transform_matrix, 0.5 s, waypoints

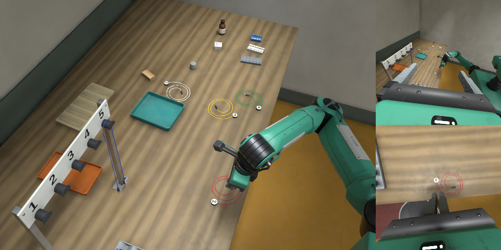R 472 -288 148, 24 -2 -97, 10 -99 4, 7. L 467 237 625, 15 -94 -31, -99 -16 1, 110. Base. Camera 398 269 1079, 23 -59 -77, -92 -38 1
right matrix: 0.966 0.102 0.239 0.472 0.108 -0.994 -0.015 -0.288 0.236 0.040 -0.971 0.148; gripper: 0.007
left matrix: 0.064 -0.987 0.150 0.467 -0.303 -0.163 -0.939 0.237 0.951 0.014 -0.309 0.625; gripper: 0.110
base: 0.000 0.000 0.000

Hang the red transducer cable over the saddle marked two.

right matrix: 0.988 0.156 0.001 0.486 0.156 -0.988 0.005 -0.299 0.002 -0.004 -1.000 0.043; gripper: 0.008
left matrix: 0.064 -0.987 0.150 0.468 -0.303 -0.163 -0.939 0.237 0.951 0.014 -0.309 0.624
